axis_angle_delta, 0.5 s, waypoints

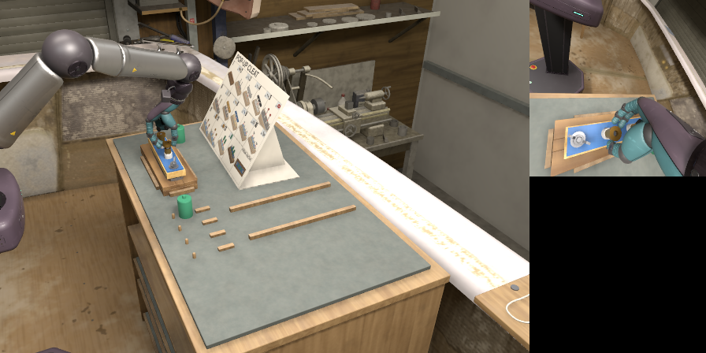R 554 146 123, 14 -11 -98, -77 62 -17, 30, tips 15 24 124, 24 69 126, 6 69 125, -10 40 66, -22 39 59. Base. Camera 266 -1140 792, 36 77 -52, 91 -42 0

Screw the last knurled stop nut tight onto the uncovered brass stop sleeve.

position: 0.0 0.0 -0.1; rotation: -0.01 0.01 -1.00 8.5; gripper: 2.0; thumb: 0.0 0.1 0.0; index: 0.0 -0.6 0.0; middle: 0.0 -1.0 0.0; ring: 0.0 0.0 0.0; little: 0.0 0.0 0.0
base: 0.0 0.0 0.0
